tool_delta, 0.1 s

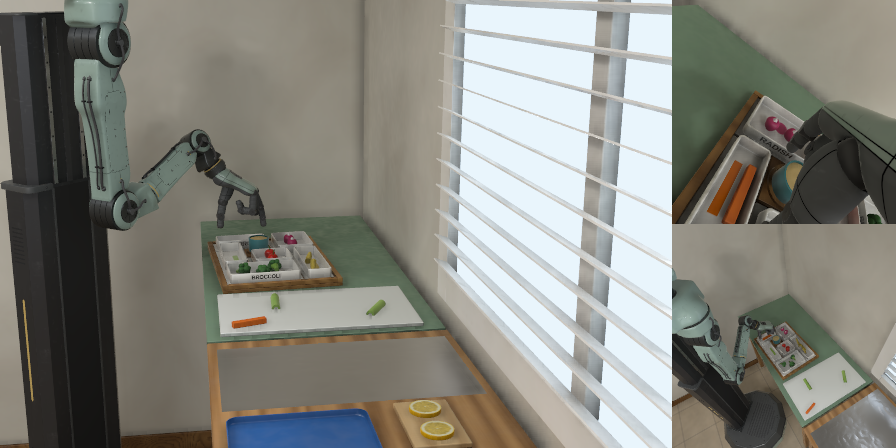R -268 642 2530, 0 100 1, 99 -1 14, 70, tips 20 -5 149, 19 117 150, 8 52 88, -13 49 78. Base. Camera 743, 0 25 97, 100 0 0

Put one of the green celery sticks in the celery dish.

R442507487501499523501t500500500i500500500m500500501r500500500 B500500500
